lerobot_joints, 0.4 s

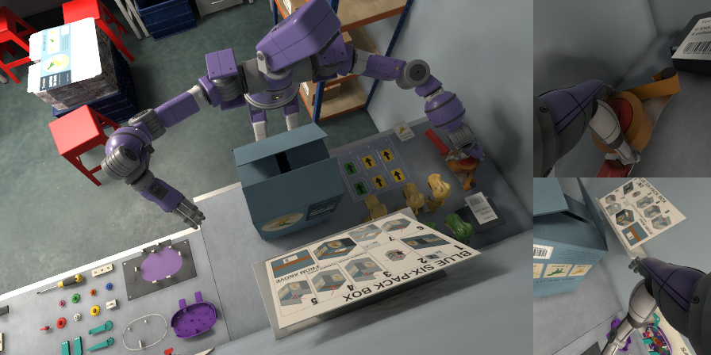R joints 123 71 -56 79 105 -91 -33, 502 -399 1239, 17 0 -98, 70 71 12, 96, tips 15 -36 106, 21 130 107, 4 130 108, -13 131 104. L joints 99 71 -102 49 66 -46 70, 467 706 853, 0 0 -100, -32 -95 0, 96, tips 16 13 121, 21 -109 121, 4 -105 126, -12 -102 122. Torso joints 436. Base. Camera 789 -135 2097, -35 1 -94, 23 97 -8
{"right_j1.pos": 123.3, "right_j2.pos": 70.9, "right_j3.pos": -55.7, "right_j4.pos": 79.1, "right_j5.pos": 104.6, "right_j6.pos": -91.0, "right_j7.pos": -32.8, "right_grip.pos": 100, "right_thumb_x.pos": 15.0, "right_thumb_y.pos": -36.3, "right_thumb_z.pos": 106.2, "right_index_x.pos": 21.1, "right_index_y.pos": 130.0, "right_index_z.pos": 106.8, "right_middle_x.pos": 3.9, "right_middle_y.pos": 130.0, "right_middle_z.pos": 108.2, "right_ring_x.pos": -12.7, "right_ring_y.pos": 130.6, "right_ring_z.pos": 104.0, "left_j1.pos": 99.2, "left_j2.pos": 70.7, "left_j3.pos": -101.7, "left_j4.pos": 49.3, "left_j5.pos": 66.0, "left_j6.pos": -45.9, "left_j7.pos": 69.6, "left_grip.pos": 100, "left_thumb_x.pos": 15.8, "left_thumb_y.pos": 12.7, "left_thumb_z.pos": 121.3, "left_index_x.pos": 21.2, "left_index_y.pos": -109.3, "left_index_z.pos": 121.1, "left_middle_x.pos": 3.5, "left_middle_y.pos": -104.9, "left_middle_z.pos": 125.8, "left_ring_x.pos": -12.5, "left_ring_y.pos": -102.5, "left_ring_z.pos": 121.8, "t1.pos": 435.7, "forward.pos": 0.0, "left.pos": 0.0, "turn_left.pos": 0.0}

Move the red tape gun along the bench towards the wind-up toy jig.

{"right_j1.pos": 123.2, "right_j2.pos": 71.0, "right_j3.pos": -55.8, "right_j4.pos": 79.0, "right_j5.pos": 104.6, "right_j6.pos": -91.0, "right_j7.pos": -32.9, "right_grip.pos": 100, "right_thumb_x.pos": 15.1, "right_thumb_y.pos": -35.9, "right_thumb_z.pos": 106.9, "right_index_x.pos": 21.2, "right_index_y.pos": 129.2, "right_index_z.pos": 107.6, "right_middle_x.pos": 3.4, "right_middle_y.pos": 129.5, "right_middle_z.pos": 108.7, "right_ring_x.pos": -13.5, "right_ring_y.pos": 130.7, "right_ring_z.pos": 104.5, "left_j1.pos": 107.6, "left_j2.pos": 78.3, "left_j3.pos": -97.6, "left_j4.pos": 61.9, "left_j5.pos": 58.4, "left_j6.pos": -64.2, "left_j7.pos": 79.3, "left_grip.pos": 92, "left_thumb_x.pos": 11.8, "left_thumb_y.pos": -2.3, "left_thumb_z.pos": 123.3, "left_index_x.pos": 20.3, "left_index_y.pos": -93.4, "left_index_z.pos": 125.6, "left_middle_x.pos": 4.2, "left_middle_y.pos": -88.4, "left_middle_z.pos": 126.6, "left_ring_x.pos": -11.7, "left_ring_y.pos": -97.9, "left_ring_z.pos": 122.6, "t1.pos": 435.8, "forward.pos": 0.0, "left.pos": 0.0, "turn_left.pos": 0.0}
